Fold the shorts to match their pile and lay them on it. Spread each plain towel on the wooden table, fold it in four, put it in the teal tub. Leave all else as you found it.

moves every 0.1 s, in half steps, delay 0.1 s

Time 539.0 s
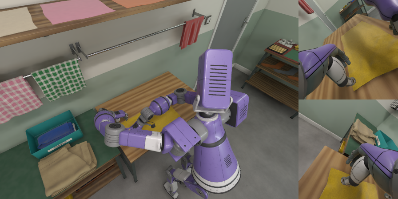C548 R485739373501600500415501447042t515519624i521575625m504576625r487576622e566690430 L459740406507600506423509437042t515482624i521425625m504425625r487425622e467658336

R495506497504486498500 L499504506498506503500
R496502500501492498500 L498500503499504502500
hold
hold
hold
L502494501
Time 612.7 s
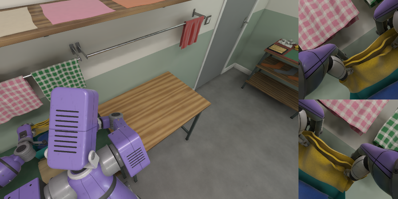C548 R357702387459577549450436558006t516541622i519562626m503561625r487558622e456699381 L328702366464577552544563437000t520456622i524437626m504444624r488447622e330668254

R483520522497500498500 L483522522497500498500
R483524525497500498500 L483524522497500498500
R483526522495500497500 L484524523497500498500e499500522
R484526520495500497500 L484526520495500497500
R486526520495500497500 L485526519496500495500
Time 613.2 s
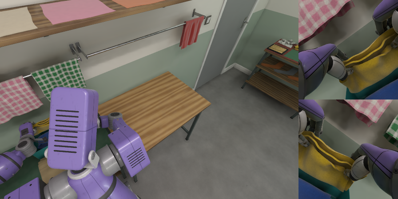C548 R352709393461580545448440561006t516541622i519562626m503561625r487558622e455699381 L324709372466580549545560434000t520456622i524437626m504444624r488447622e330670260

R488530516494500494500 L488530516494500494500
R488530516494500494500 L488528516491500495500
R488530516491500495500 L488530514491500495500
R490532513492500493500 L491532511492500493500
R494532506492500493500t504533482 L495534509492500493500
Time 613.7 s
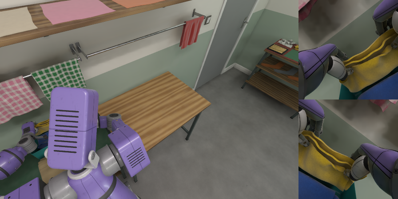C548 R349717398466585540445447565006t516540623i519562626m503561625r487558622e453700380 L320717376470585543548553430000t520456622i524438626m504444624r488447622e330671266

R499534502492500493500r500497499e497500501 L498534503490500494500
R501534498491500492500i501475490m501489495 L501536498490500494500e500498512
R504532498491500492500 L503532495490500494500
R504530493489500491500 L506528494489500491500
R507526492488500489500 L505526491487500490500t500470483
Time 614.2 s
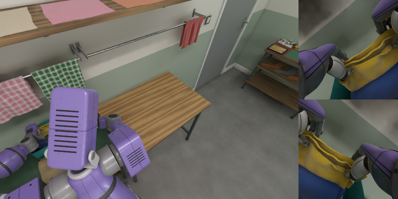C548 R349727397472590533441457569006t514540623i515561625m503560625r487557622e452700379 L321727376475590535551543426000t521456622i524438626m504444624r488447622e330672269

R508522491486500488500 L506524490485500489500
R508522491485500489500 L508522491485500489500
R509522489485500489500 L509520489484500491500r500501500
R509520489488500489500 L509518489484500491500
R510516487488500489500 L508516486485500489500
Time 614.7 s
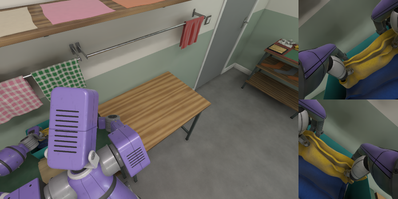C548 R351733394482596521437472573005t515539623i516560625m504559624r487557622e451701378 L323733373484596523554528421000t521456622i524438626m504444624r488448622e330671271

R510514487488500489500t505535481 L508516486487500490500
R509514489489500491500r500498500 L509512489488500493500
R505510491491500492500 L507510492490500494500
R506508494494500494500 L506508494493500496500
Rr501498499 L502504497497500498500
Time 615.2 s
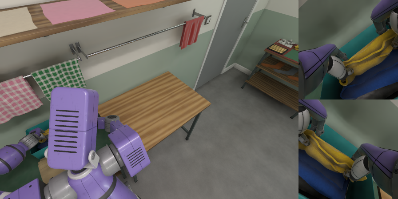C548 R354737391490599511435485575005t515539624i516560625m504559624r487556622e450701377 L325737370491599512556515419000t521456622i524438626m504444624r488448622e330669272

R501502498498500499500
R500500500
hold
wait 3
R503500495498500499500t505533483i504478491m501491497 L503500495498498499500t499472485i496524490r500499500
R508500491498500496500t502518493i504485495m501496499r500502500 L508500491496498495500t497486494i496516495m500504499r500496500
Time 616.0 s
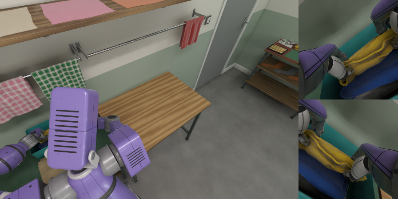C548 R354737390491599510435486575005t515539624i516559625m504559624r488556622e450701377 L326737369492599512556514418000t521456622i524438626m504444624r488448622e330669273

R509500489498502496500t499499499i502500499m500503500r500507500 L509498489496500495500t494506500i496503498m500495500r500492499
R506498490498502496500t497495501i499501500m500501501r500504499 L509498489495500497500t494508502i496503499m500496501r500493500
R506498490495500497500t497490500i500507499m500507500r500508499 L508498491495500497500t494514502i497497499m501490501r500490500e498488499
R505498491495498497500t498494500i500503500m500503501r500502500 L506498494495500497500t495509501i498500499m501495501r500496500
R506498494496500495500t499490499i500508500m500507500r500507500 L505498496495500497500t497512500i498494499m500491500r500493500
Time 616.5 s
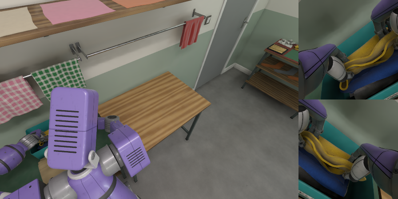C548 R356737388493599508435490576016t515531625i521563625m504562625r488562621e450701377 L328737366495600508557509418014t516467625i522438626m504438626r488439622e330668272

R503496495496500495500t500497500i500502500m500502500r500503500 L504498493495500497500t500502500i500499500m500499500r500499500
R503498495495500497500t500496500i500505500m500505500r500506500 L503498495497500498500t501504499i501494500m500496499r500494500
R505498496496500495500 L503498495495500497500t501500500i501497501m500499500r500497500
R505500496496500495500t501496500i500505500m500505500r500505500 L505498496495500497500t501505500i500493500m500494500r500493500
R502498497495500497500t501498500i500502500m500502500r500502500 L504498498496500495500t501502500i500497500m500497500r500497500
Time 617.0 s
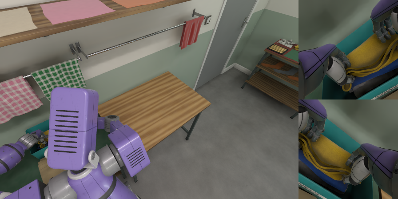C548 R358736386497600503435496576032t514524624i521570625m504570626r487570622e449700377 L329736365498600503557504418030t514476624i521431625m504431625r488431621e330666272

R502498497495500497500t500496500i500503500m500503500r500503500 L504498498496500495500t500504500i500496500m500495500r500495500
R502498497496500495500 L502498497495500497500t500501500i500499500m500499500r500498500
R502500497496500495500t500497500i500503500m500503500r500503500e495490504 L502498497495500497500t500503500i500497500m500497500r500497500
R502498497496500495500 L502498497495500497500
Rt500498500i500502500m500503500r500503500 L502500497495500497500t500503500i500497500m500497500r500497500
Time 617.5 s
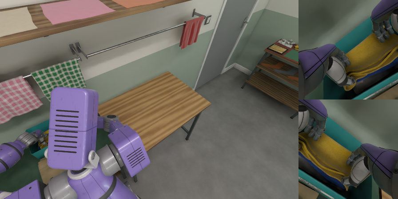C548 R358736385501600499435501576041t515519624i521575625m504574626r487575622e449699377 L330736363501600499557498418039t515480625i521427625m504426625r488425622e330665272

R502498497496500495500t500498500i500502500 L501500498495500497500r500498500
R502500497496500495500t500497500i500503500m500502500r500503500 L501498498495500497500t500503500i500497500m500497500r500497500
R501500498495502497500i500502500 L503498499497500498500m500498500
Rr500501500 L503500499
hold
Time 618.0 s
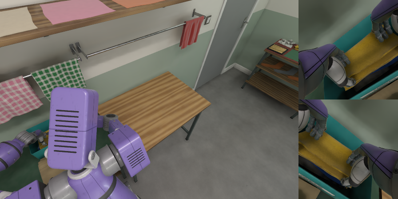C548 R359736384504600495435507576047t515516624i521578625m504578626r487579622e448698378 L331736363504600495557493418047t515484624i521422625m504422625r487421622e330664273

R501500498501500498500
hold
hold
hold
R500492500499500497500 L501492498496498500500
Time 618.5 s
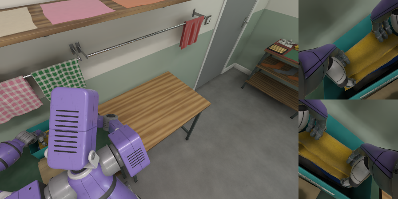C548 R359736384504600495435507576048t515515624i521578625m504578626r487579622e448698378 L331736363504600495557493418048t515484624i521422625m504422625r487421622e330664273

R501484498498500496500 L501484498
R499474497 L500474500497500501500
R499466497t500501500m500499500r500498500 L500468500497500501500t500499500r500502500
R501460498t501505500i500497500m500498500 L500462500499498502500i500501500m500502500
R501460498503500502500t500502500i500498500r500498500 L501458498502498504500t500498500i500503500m500503500r500502500e499478490
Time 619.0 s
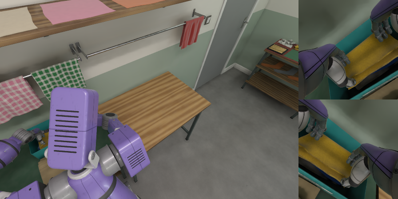C548 R359730383505600493435509575047t515516624i521578625m504577626r487578622e447696378 L331730362506600493557491418047t515484624i521422625m504422625r487422622e330662273

R501458498509500505500t500505500i500497500m500498500 L503456499507500508500t501493499m500502499e499478490
R504458500510502506500t501512498i500493499m500496499r500498500 L504458498508500509500t500498500m500502500r500502500
R510460499511502509500t500502500i500499500m500499500 L506462494509498508500t500496500i500503500m500502500
R516460500513502510500t500506499i500496499m500496499r500497500 L507460495511498509500t500490499i500507499m500504500r500503500
R522462499513500510500t499495501i500501500m500499500r500498500 L511462493513500510500t500499500i500502500m500501500r500502500
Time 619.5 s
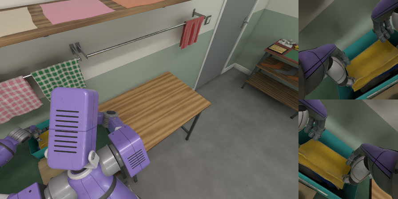C548 R361718383498600501435498576034t515524624i521573625m504574625r487575622e448693381 L332718362499600501558501418038t515479624i521426625m504426625r488425622e329658269

R524462498511500509500t500497500i500501500m500501500r500498500 L513462489513500510500t500493499i500504500m500503500r500502500
R523466500509500508500t500496501i500501501m500500501e519488515 L510464490511500509500t500504500i500499500m500501500
R519470499509500508500t500499500m500499500r500499500 L509470492509500508500i500499500r500501500
R514476499509500505500t500504500i500499500 L508478493509500505500t500505501
R510484499505500503500t500501500 L506484497505500503500
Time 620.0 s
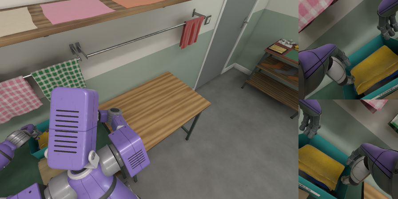C548 R366709383490599512436484575036t515521624i521573625m504572625r487573622e453692385 L334708360491599512557515419034t515477624i521428625m504428625r488427622e329656262

R504492500 L501492498
Rt500498500
L500500500
hold
B499499500
B492496500
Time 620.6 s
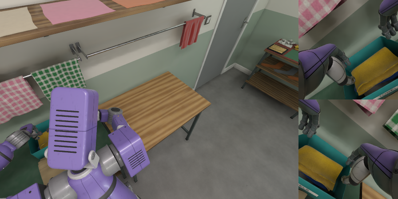C548 R367707383489599513436483575035t515522624i521572625m504572625r487573622e454691385 L335707359490599513557517419035t515479625i521428625m504428625r488427622e329656261

B479489501
B466481501
B457476502
B454475502
B457476501
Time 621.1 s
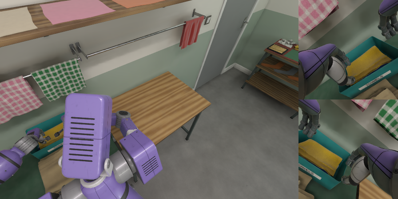C548 R383707375489599513435483574035t515522624i521572625m504572625r487573622e467691379 L351707351490599513557517420035t515479625i521428625m504428625r488427622e343656254

B465481501
L496504502500500500500 B477488501
hold
L492504502 B501498500
B502496500
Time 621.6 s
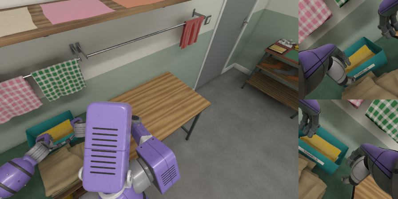C548 R397707368489598513435482574035t515522624i521572625m504572625r487573622e484691371 L365706344489598514557517420035t515479625i521428625m504428625r488427622e360656246

B501491500
B500487500
B499484500
B499481500
B499478500
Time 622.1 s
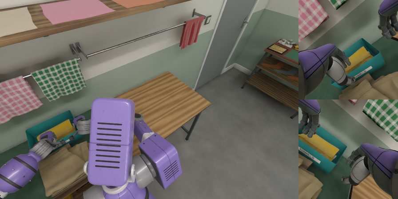C548 R401707373489599513435483574035t515522624i521572625m504572625r487573622e487691375 L369707348490599513557517420035t515479625i521428625m504428625r488427622e364656250

B499475501
B499472501
B500470500
B500468500
B500466500
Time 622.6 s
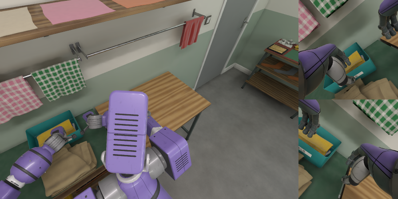C548 R413707381489599513435483574035t515522624i521572625m504572625r487573622e499691383 L381707357490599513557517420035t515479625i521428625m504428625r488427622e375656258

B499464501
B499463501
B499463500
B500463500
B500462500
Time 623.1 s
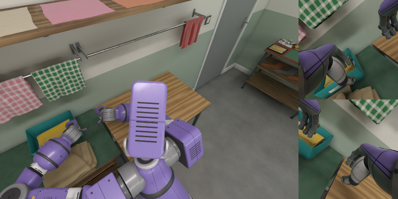C548 R430707393489599513435483574035t515522624i521572625m504572625r487573622e515691394 L398707369490599513558517420035t515479625i521428625m504428625r488427622e391656269

B500461501
B499461501
B499463500
B499463500
B500465501
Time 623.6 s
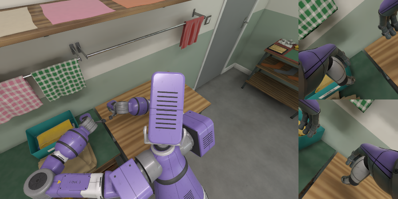C548 R446707405489599513435483574035t515522624i521572625m504572625r487573622e532691407 L415707381490599513558517420035t515479625i521428625m504428625r488427622e408656281

B500467501
B500469500
B499470500
B499473500
B500477500
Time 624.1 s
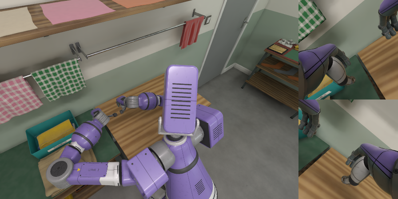C548 R460707416489599513435483574035t515522624i521572625m504572625r487573622e546691418 L429707391490599513558517420035t515479625i521428625m504428625r488427622e423656292

B500479500
B500482500
B500485500
B500488501
B500492501
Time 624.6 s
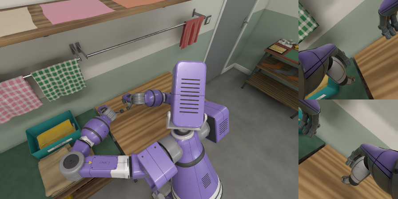C548 R469707422489599513435483574035t515522624i521572625m504572625r487573622e555691424 L437707397490599513558517420035t515479625i521428625m504428625r488427622e432656298

B500495500
hold
B500499500
B500497500
B500494500
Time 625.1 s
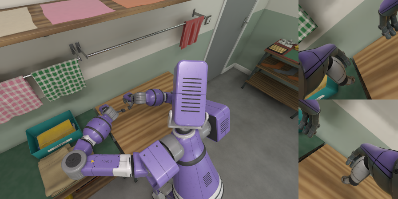C548 R470707423489599513435483574035t515522624i521572625m504572625r487573622e557691426 L438707398490599513558517420035t515479625i521428625m504428625r488427622e434656300

B500492500
B500491500
B500489500
B500487500
B500485500
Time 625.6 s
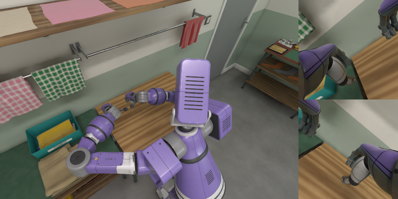C548 R474707426489599513435483574035t515522624i521572625m504572625r487573622e560691428 L442707401490599513558517420035t515479625i521428625m504428625r488427622e437656302

B500483500
B499481500
B499480500
B500478500
B500476500
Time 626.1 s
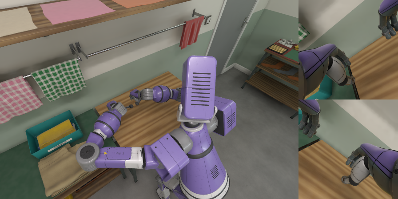C548 R482707431489599513435483574035t515522624i521572625m504572625r487573622e568691434 L450707407490599513558517420035t515479625i521428625m504428625r488427622e445656308

B500474500
B500473500
B500472500
B500470500
B500469500
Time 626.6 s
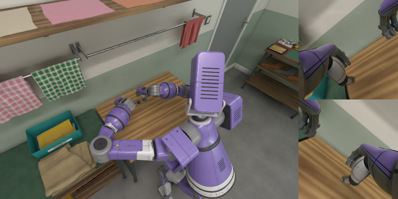C548 R494707440489599513435483574035t515522624i521572625m504572625r487573622e579691442 L462707416490599513558517420035t515479625i521428625m504428625r488427622e456656317

B500468500
B500467500
B500465500
B500464500
B500463499
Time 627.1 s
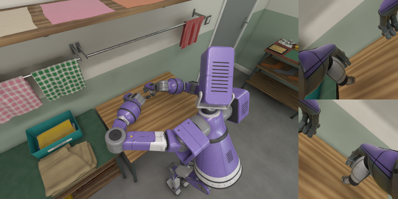C548 R508707451489599513435483574035t515522624i521572625m504572625r487573622e594691453 L476707427490599513558517420035t515479625i521428625m504428625r488427622e471656327

B499463499
B499463500
B500462501
B500461500
B500460500
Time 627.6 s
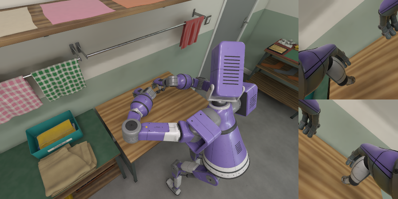C548 R525707464489599513435483574035t515522624i521572625m504572625r487573622e610691466 L493707439490599513558517420035t515479625i521428625m504428625r488427622e487656340

B500459500
B500459500
B500459500
B500461500
B500460500
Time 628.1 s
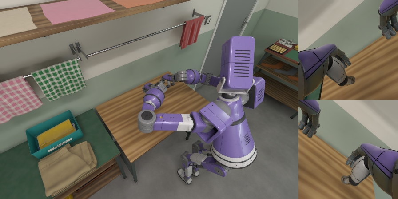C548 R543707477489599513435483574035t515522624i521572625m504572625r487573622e628691479 L511707453490599513558517420035t515479625i521428625m504428625r488427622e505656353

B500460500
B499460500
B499461499
B500461499
B500461500
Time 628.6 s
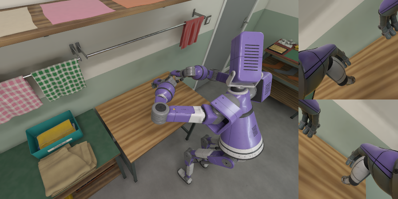C548 R561707490489599513435483574035t515522624i521572625m504572625r487573622e646691492 L529707466490599513558517420035t515479625i521428625m504428625r488427622e523656366

B500462500
B500463500
B500464500
B500464500
B500465500
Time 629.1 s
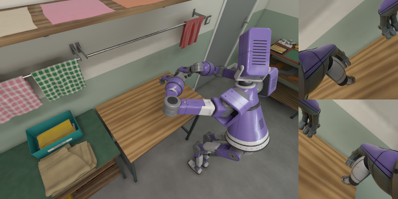C548 R577707503489599513435483574035t515522624i521572625m504572625r487573622e662691505 L545707479490599513558517420035t515479625i521428625m504428625r488427622e539656379

B500466500
B500468500
B500469500
B500470500
B500471500
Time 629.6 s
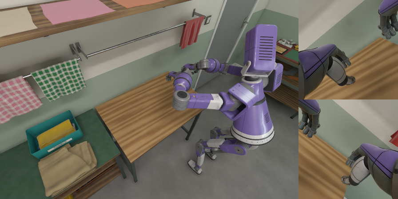C548 R591707514489599513435483574035t515522624i521572625m504572625r487573622e677691516 L560707489490599513558517420035t515479625i521428625m504428625r488427622e554656390

B500473500
B499474500
B499476500
B500477500
B500479500
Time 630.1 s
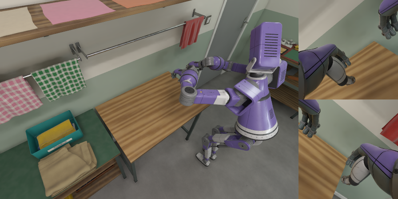C548 R603707522489599513435483574035t515522624i521572625m504572625r487573622e689691524 L571707498490599513558517420035t515479625i521428625m504428625r488427622e566656399

B500481500
B500483500
B500485500
B500487500
B500488500
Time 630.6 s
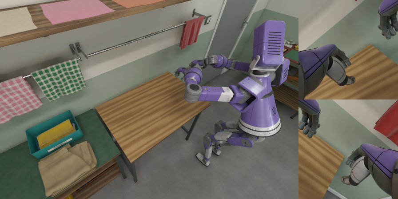C548 R611707528489599513435483574035t515522624i521572625m504572625r487573622e697691531 L579707504490599513558517420035t515479625i521428625m504428625r488427622e574656405

B500490500
B500492500
B500494500
B500496500
hold
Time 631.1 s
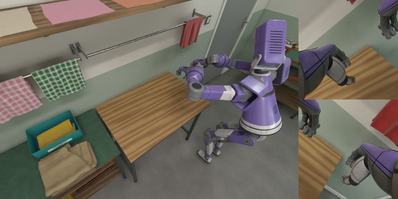C548 R615707531489599513435483574035t515522624i521572625m504572625r487573622e701691534 L583707507490599513558517420035t515479625i521428625m504428625r488427622e578656408

B501498500
B505493500
B511485500
B516477500
B519472500
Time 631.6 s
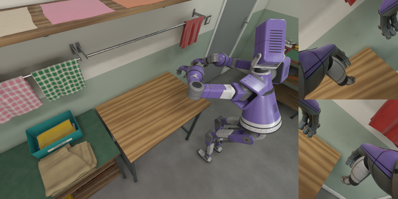C548 R616707535489598513435483574035t515522624i521572625m504572625r487573622e703691537 L584707511490599514558517420035t515479625i521428625m504428625r488427622e580656412

B520470500
B522468500
B521469500
B520471500
B517475500
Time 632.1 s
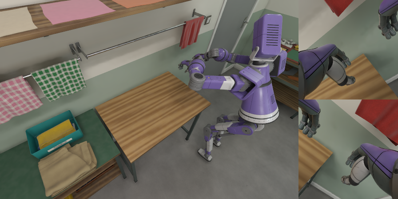C548 R623707556489599513435483574035t515522624i521572625m504572625r487573622e709691557 L591707531490599513558517420035t515479625i521428625m504428625r488427622e586656431

B513480500
B509487500
hold
hold
hold
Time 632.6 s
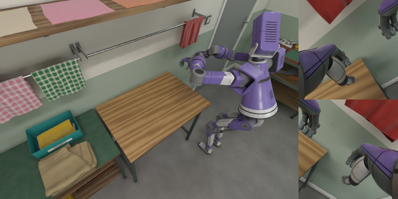C548 R626707565489599513435483574035t515522624i521572625m504572625r487573622e713691567 L594707540490599513558517420035t515479625i521428625m504428625r488427622e590656442

hold
hold
hold
hold
hold
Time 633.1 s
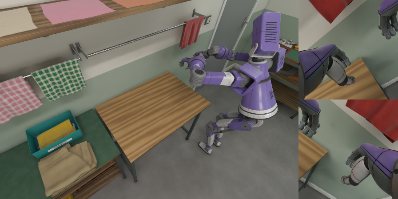C548 R626707564489599513435483574035t515522624i521572625m504572625r487573622e713691567 L594707540490599513558517420035t515479625i521428625m504428625r488427622e589656441

R502498501502500504500 L502498501505502503500
R506496501507498508500 L503494499509502505500
R511492502512496511500 L504492498514504508500
R513490505516496516500 L505490499519506511500
R515488506518496520500 L503490499522506513500
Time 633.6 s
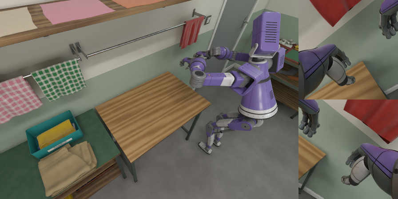C548 R627706565482596519435473571035t515522624i521572625m504572625r487573622e715692568 L594705540485596522555526421035t515479625i521428625m504428625r488427622e590657439

R517488507520496521500 L504490500527506513500
R518488508520496521500 L505488499527508513500
R518488508520496521500 L505488499526508515500
R519490507520496521500e544508507 L504488500526506515500
R517488507520496521500 L504488500527508513500
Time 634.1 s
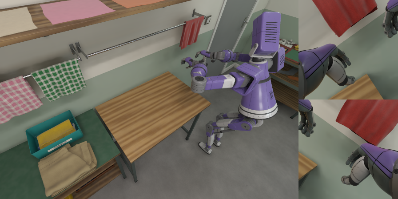C548 R631702567462585536440448561035t515522624i521572625m504572625r487573622e727696570 L595702540475586545544552427036t515479625i521428625m504428625r488427622e591662431

R517488507520494521500 L505488499527508513500
R517490507520494521500 L504490498526508515500
R515490506522496522500 L504490500526506515500
R513488505522496522500 L504490500527506513500
R513490505520496521500e536508498 L503490502527508513500e504512493
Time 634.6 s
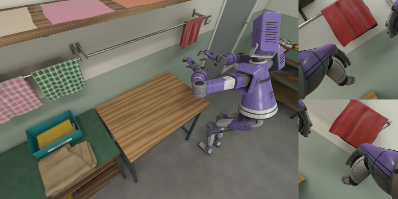C548 R635698570445567549451426546035t515522624i521572625m504572625r487573622e738699570 L596698541469568566531573440036t515479625i521428625m504428625r488427622e592667425

R511492504520494521500 L503490502526508515500
R507490504520494521500 L504490500526506515500
R507490504520496521500 L504490500526504515500
R505490503519500523500 L503490502528502516500
R503492502521502524500e509516489 L504490505529498514500
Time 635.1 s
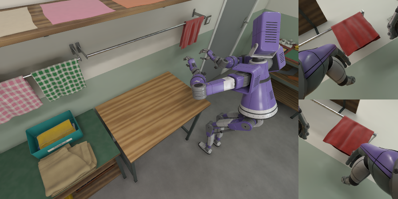C548 R637694571431544558466410528035t515522624i521572625m504572625r487573622e747702568 L597694542465544582517590459036t515479625i521428625m504428625r488427622e593672424

R502490501522502522500 L504490505527496513500
R501490503522500522500 L503490506527496513500
R500492504522500522500 L503490506529498514500
R501492505521502524500 L503490506529498514500e499524534
R499490506519502523500 L502492508527496513500e500522537
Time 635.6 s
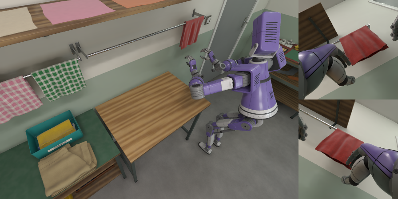C548 R637690572425516565486401509035t515522624i521572625m504572625r487573622e748706565 L598690543459516590505599485036t515479625i521428625m504428625r488427622e593679431

R499490506522502522500 L502490508527496513500e503526539
R499490506522502522500 L502490508527496513500e505526540
R497492505522502522500 L501492510527496513500
R496490507522502522500 L501492510527496513500
R496490507519500523500 L501492510527496513500
